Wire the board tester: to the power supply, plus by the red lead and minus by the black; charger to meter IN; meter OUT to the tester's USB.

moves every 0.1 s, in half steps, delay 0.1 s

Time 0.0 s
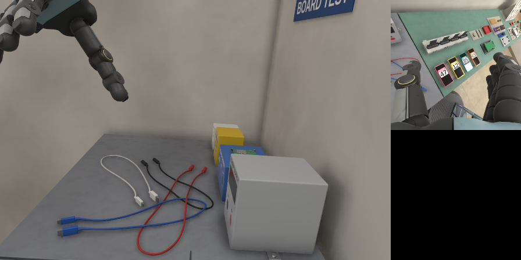C517 R461511355539568438452457423152t500408676i530590678m500590678r470590678e393362362

hold
Ri500503499r500503499
Ri500513494r500513494
Ri500520490r500520490
Ri500528483r500528483
Ri500522485r500522485
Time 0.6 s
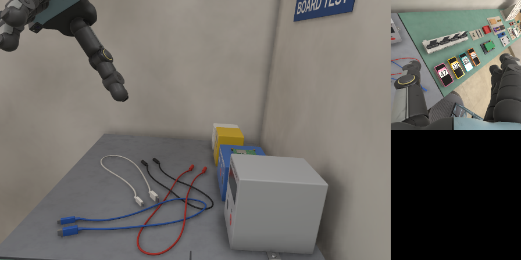C517 R461511355539568438452457423152t500408676i530611668m500590678r470611668e393362362

Ri500512491r500512491
Ri500506495r500506495
Ri500503497r500503497
hold
R500506504502492501500t500504500m500497500
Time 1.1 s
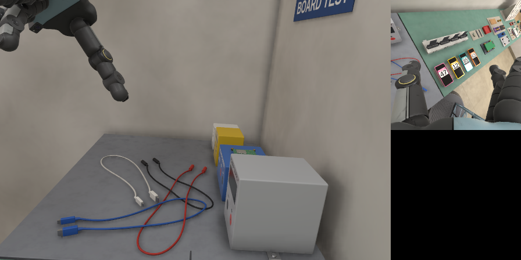C517 R461511355539568438452457423152t500407676i530623659m500590678r470623659e393362362

R503516514504480501500t500507500m500493500
R503524519505470504500t500510500m500490500
R503526519505468504500t500510499m500490499
R503526519505468504500t500510499m500490499
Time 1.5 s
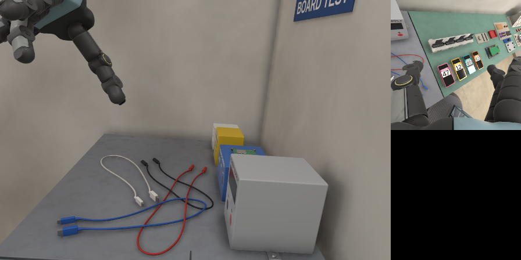C517 R462515359547570446466459416142t500416676i530621660m500581679r470621660e393362361

R503524519505468504500t500508500m500490500
R503524519503468503500t500507500m500490500
R503526519503468503500t500506500m500489500
R503526520502466505500t500507500m500489500
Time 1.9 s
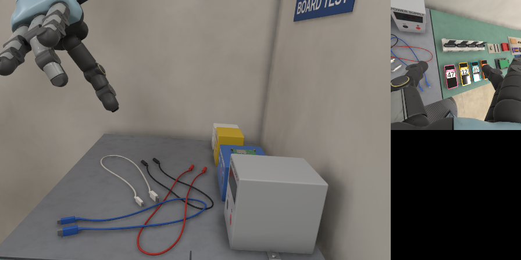C517 R463521363557572461488460409119t500426676i530621660m500568678r470621660e394363359

R503524520502466505500t500507500m500489500
R503524519501468507500t500508499m500489500
R505526519500468506500t500508500m500488500
R505526519500466506500t500509500m500488500e520514471
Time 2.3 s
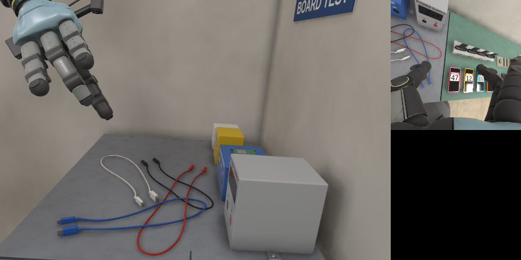C517 R464527368561576476513461409098t500434676i530621660m500555678r470621660e397365356

R505526519500466506500t500509500m500488500e521514468
R506524517500466506500t500509500m500488500
R506524522498466506500t500509500m500488500
R505526521497468507500t500509500m500488500
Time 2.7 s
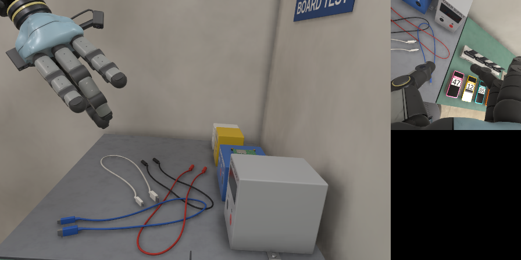C517 R465532372561578491537461416074t500443676i530621660m500540678r470621660e402368350

R505524519497468507500t500510500m500488500
R505524519497466507500t500511500m500489500
R505526519495466507500t500511500m500489500
R507526520494466509500t500512500m500495500
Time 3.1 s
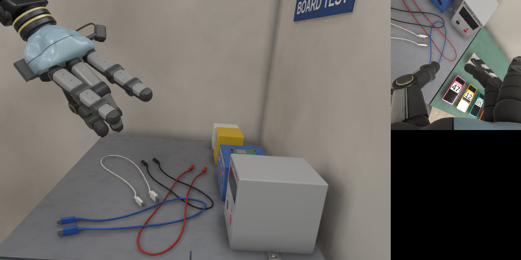C517 R466538377558582503559461429049t500454676i530621660m500527678r470621660e406372346

R509524521494466509500t500512500m500495500
R507524520494468509500t500513500
R507524520493468508500t500513500
R506524522492466510500t500509500
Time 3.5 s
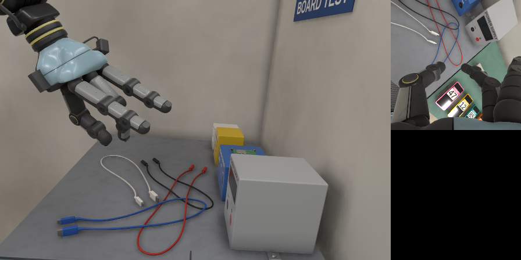C517 R468544382550585513577462449030t500468676i530621660m500521678r470621660e409375345

R506524522492466510500t500510497i500502498m500484494r500502498
R505524521492468510500t500502500i500504497m500499500r500504497
R506524522490468509500t500503500m500503501
R507526524490468509500
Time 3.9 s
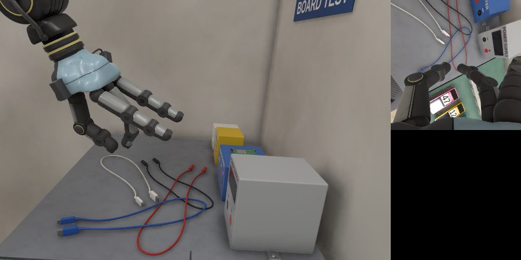C517 R469549387540590518590466472014t500476675i530622659m500514676r470622659e413378348

R506526522488468508500
R506524522488468508500
R507524524487468510500
R507524524487468510500
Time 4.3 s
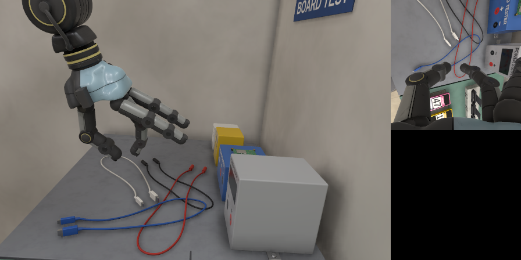C517 R470555392529594519596471498019t500478676i530625657m500520678r470625657e417382356

R508524523486468509500
R506524522485468511500
R505524526485470511500
R507524524484470509500
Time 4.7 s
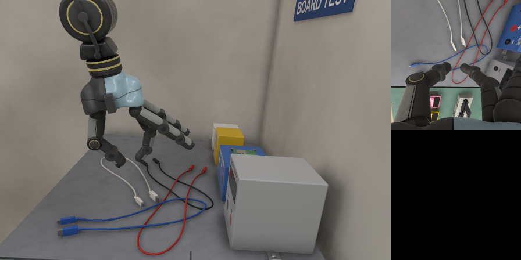C517 R472560396517597515595480525019t500478676i530625657m500520678r470625657e420387367

R506526524484470509500
R507526524483470510500
R507526524483470510500
R507524526481470510500
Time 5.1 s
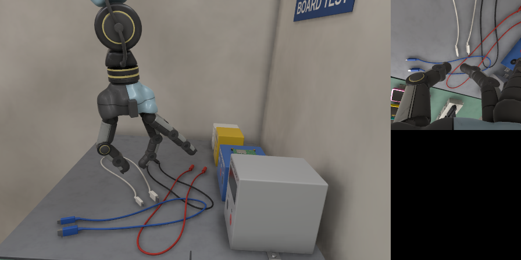C517 R473566401506600506588492548019t500478676i530625657m500520678r470625657e423393380

R505524526481470510500
R504518521486478507500
R502510507492490503500
hold
